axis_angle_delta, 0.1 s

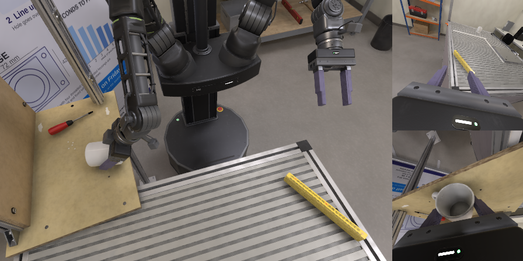R 435 -455 947, -22 -62 -75, 97 -20 -12, 78. L 544 223 1079, 84 -23 -49, -23 -97 7, 60. Camera 873 -242 1581, -57 11 -82, 27 96 -5

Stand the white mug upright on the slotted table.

right position: 0.3 -0.1 0.4; rotation: 0.08 -0.65 -0.76 0.3; gripper: 6.3
left position: 0.1 -0.1 -0.1; rotation: -0.01 0.10 0.99 0.2
